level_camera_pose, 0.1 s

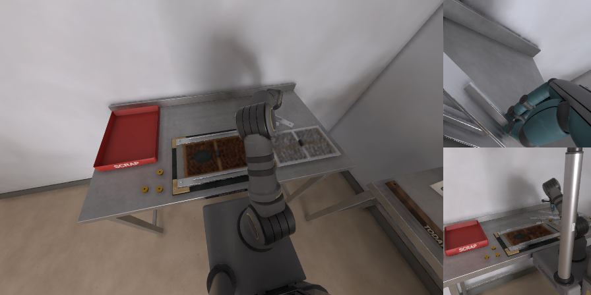R 274 560 634, 3 100 6, 60 -6 80, 0, tips 13 34 104, 20 44 106, 5 44 105. Base. Head -12 54. Camera 630, 0 81 58, 100 0 0
R569640408503600506560494580000t500500500i500500500m500500500 B500500500 E500500

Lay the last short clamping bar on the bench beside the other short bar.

R575643419503600508546492588000t507539471i493477486m498479485
